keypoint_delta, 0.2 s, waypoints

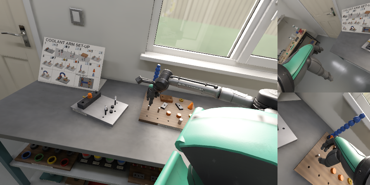R 122 404 566, 1 100 1, -1 -1 100, 30, tips 15 24 125, 24 69 126, 6 69 125, -10 40 66, -21 39 60. L -357 1 225, 0 100 0, 80 0 -60, 96, tips 15 12 123, 21 -106 124, 4 -106 125, -13 -107 122, -28 -104 102. Base. Head -53 26. Camera 489, 8 53 84, 99 -14 0

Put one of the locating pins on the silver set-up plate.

R501505500500501507500501494t500506500i500494500m500495500l501500500 B500500500
